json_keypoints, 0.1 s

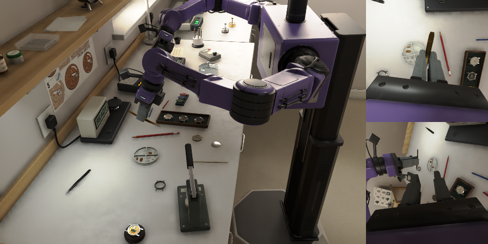R 533 -15 1116, 30 81 -50, 40 -58 -71, 30. L 559 193 1040, 33 -10 -94, -34 -94 -3, 10. Base. Camera 394 1117 1674, 3 -81 -58, -100 -1 -4
{"right": {"points": [497.1, -112.9, 1176.5, 522.6, -0.8, 1134.0, 542.4, -29.8, 1098.7]}, "left": {"points": [519.0, 204.4, 1152.8, 554.0, 179.0, 1039.9, 564.2, 206.9, 1040.7]}, "base": [0.0, 0.0, 0.000]}

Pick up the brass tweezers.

{"left": {"points": [518.2, 202.1, 1153.3, 555.4, 180.7, 1040.7, 562.7, 199.3, 1041.4]}}
